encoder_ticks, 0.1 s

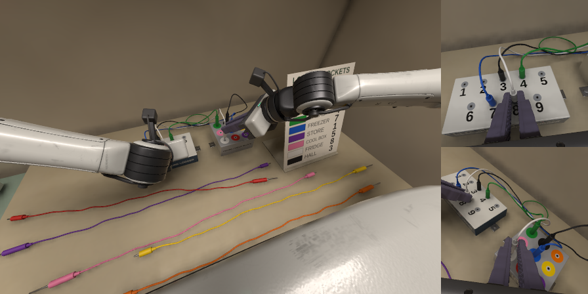R joints 108 69 -111 134 -118 46 37, 477 -170 975, 60 38 -71, 61 -78 10, 12. L joints 107 14 -119 120 -133 76 119, 500 36 918, 71 -1 -70, 1 -100 1, 12. Torso joints 338. Base. Camera 142 -26 1303, 61 -22 -76, -34 -94 0
3280,2837,782,3573,702,2574,2468,12,3271,2207,695,3408,540,2916,3400,12,338,0,0,2048

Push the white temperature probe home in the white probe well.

3272,2833,779,3570,695,2573,2470,0,3271,2208,695,3407,542,2912,3398,0,337,0,0,2048
